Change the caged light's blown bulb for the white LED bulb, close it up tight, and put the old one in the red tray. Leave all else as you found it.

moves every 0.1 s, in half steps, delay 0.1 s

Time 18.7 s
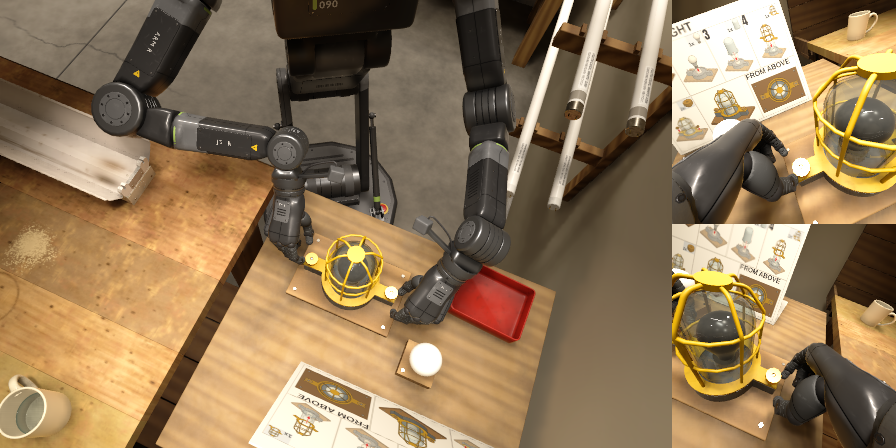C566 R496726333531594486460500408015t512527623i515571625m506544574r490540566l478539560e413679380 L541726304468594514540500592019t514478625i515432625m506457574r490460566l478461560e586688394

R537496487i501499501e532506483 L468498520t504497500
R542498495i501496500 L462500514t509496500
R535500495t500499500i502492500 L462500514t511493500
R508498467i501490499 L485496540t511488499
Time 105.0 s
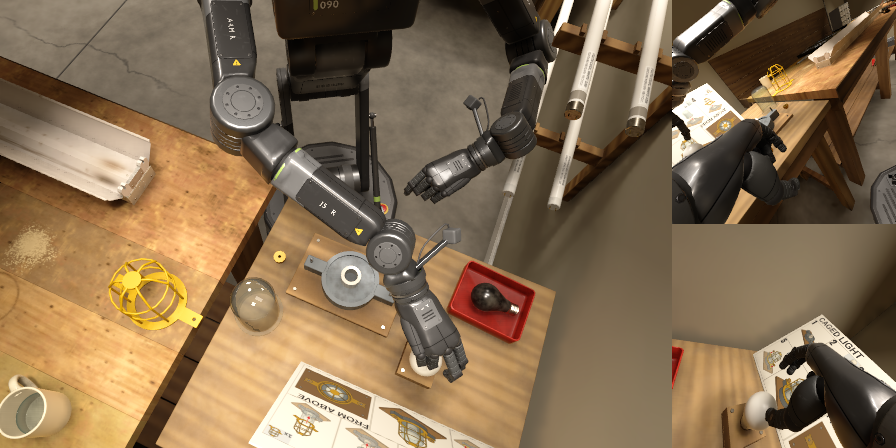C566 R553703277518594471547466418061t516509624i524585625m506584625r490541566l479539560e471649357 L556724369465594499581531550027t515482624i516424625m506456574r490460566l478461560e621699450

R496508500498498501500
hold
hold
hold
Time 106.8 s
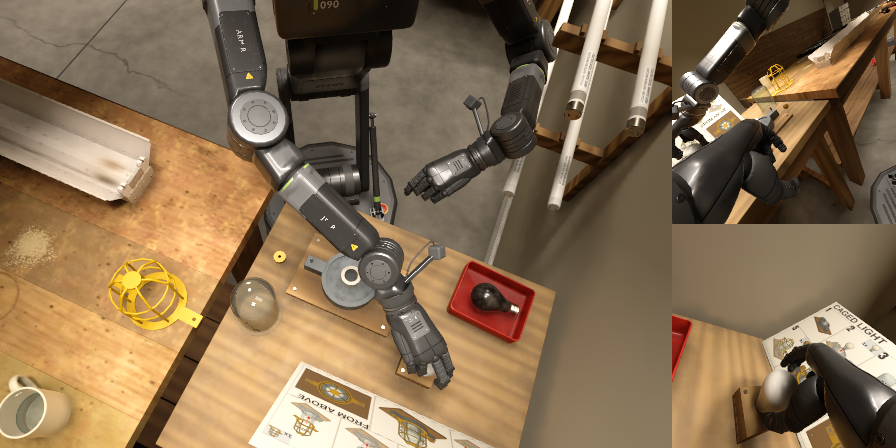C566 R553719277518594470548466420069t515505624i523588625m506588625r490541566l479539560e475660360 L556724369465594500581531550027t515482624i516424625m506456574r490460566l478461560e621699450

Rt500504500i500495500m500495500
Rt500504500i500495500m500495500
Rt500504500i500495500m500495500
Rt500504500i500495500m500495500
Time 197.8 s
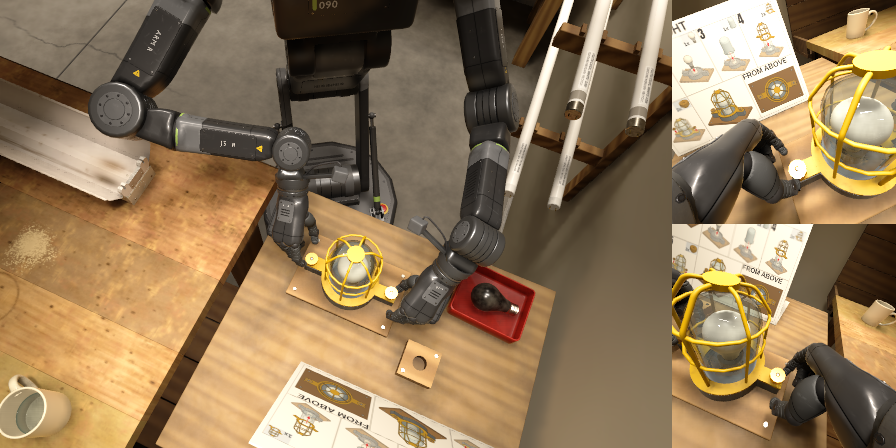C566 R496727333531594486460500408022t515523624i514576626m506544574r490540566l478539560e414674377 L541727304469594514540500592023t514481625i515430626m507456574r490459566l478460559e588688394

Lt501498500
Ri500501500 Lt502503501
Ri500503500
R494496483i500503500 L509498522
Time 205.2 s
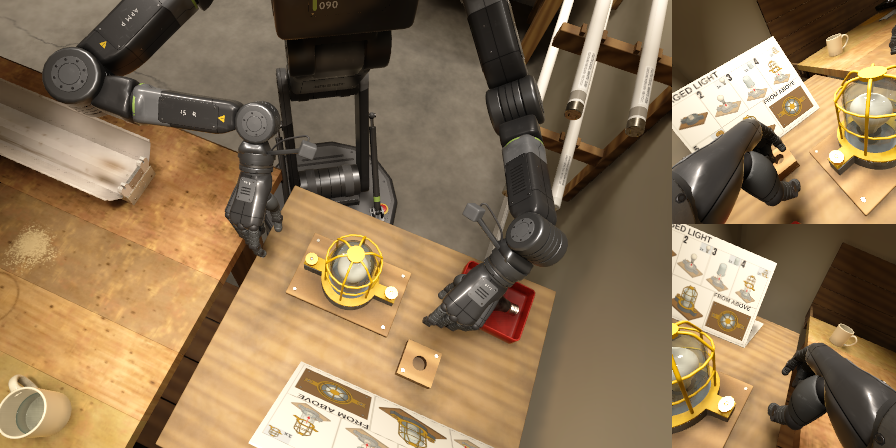C566 R476705330522594474460484410030t515516624i515577625m506543574r490540566l478539559e398660384 L557710298473596501559515580029t515484624i515423625m506456574r490459566l479460559e596679391

R458474508493486507500 L506496499
R482488504
hold
R501498502
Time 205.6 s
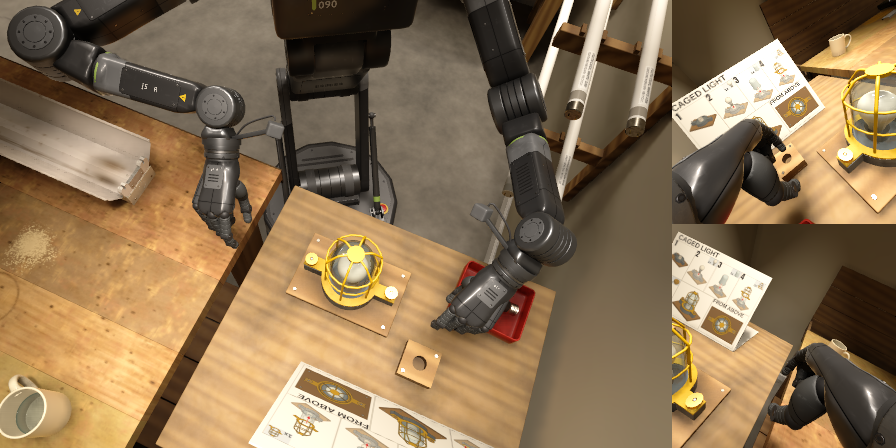C566 R465700331520593471471477407030t515516624i515577625m507543574r490540566l478539559e388653395 L559708297474596499559517579029t515484624i515423625m506456574r490459566l479460559e596678390

hold
hold
hold
hold
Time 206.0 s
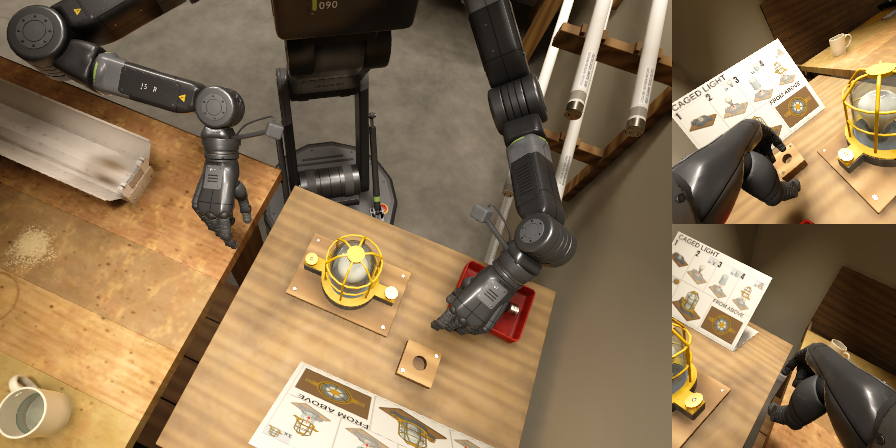C566 R465700331520593471471477407030t515516624i515577625m506543574r490540566l478539559e388653395 L559708296474596499559517579029t515484624i515423625m506456574r490459566l479460559e596678390

hold
hold
hold
hold
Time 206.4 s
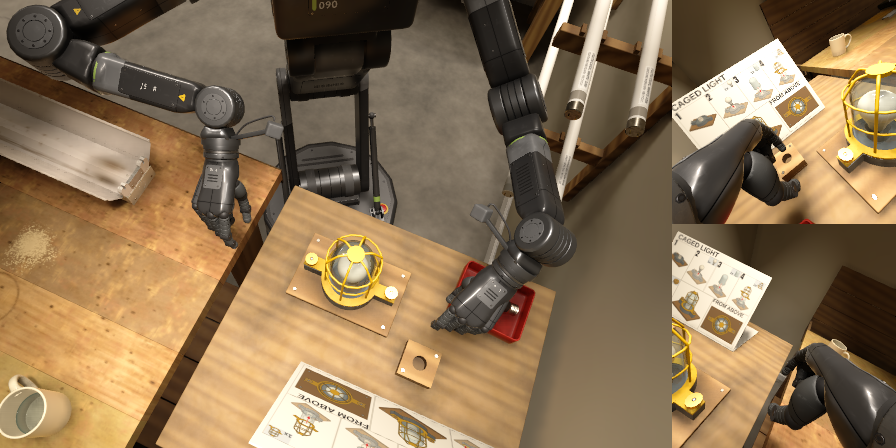C566 R465700331520593471471477407030t515516624i515577625m507543574r490540566l478539559e388653395 L559708296474596499559517579029t515484624i515423625m506456574r490459566l479460559e596678390

hold
hold
hold
hold
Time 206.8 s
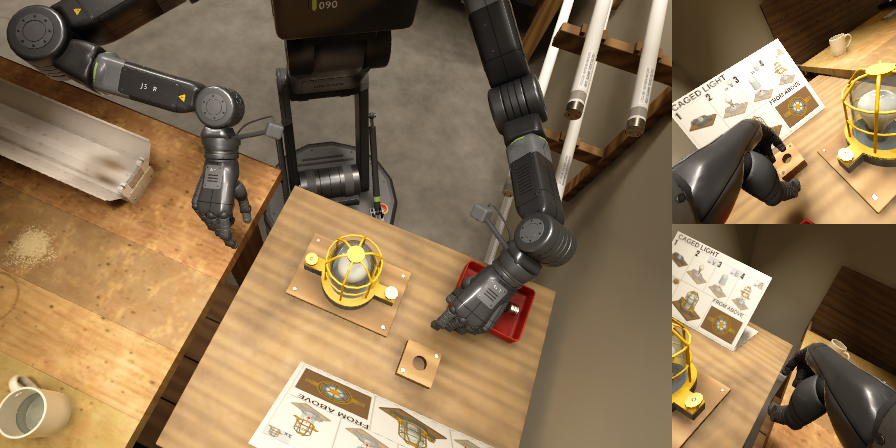C566 R465700331520593471471477407030t515516624i515577625m506543574r490540566l478539559e388653395 L559708296474596499559517579029t515484624i515423625m506456574r490459566l479460559e596678390

done
